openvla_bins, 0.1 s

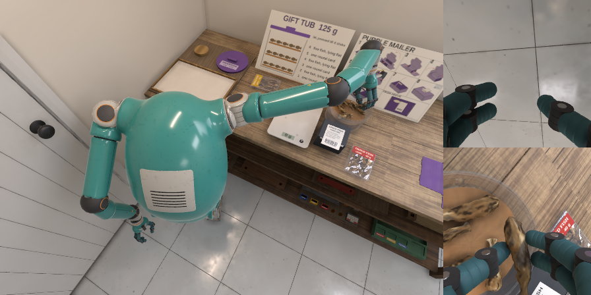R 623 -188 994, 24 78 58, 23 54 -81, 16, tips 0 -15 145, 12 16 147, -12 21 145. L -418 494 1275, 13 74 66, 64 -57 52, 39, tips 0 29 146, 12 -28 146, -12 -28 146. Base. Camera 1678, -3 -51 -86

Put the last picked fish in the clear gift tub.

129 134 135 128 128 128 2 128 128 128 128 128 128 128 128 128 128 128 128 128 128 128 81 128 128 128 128 128 128 128 128 128 128 128 128
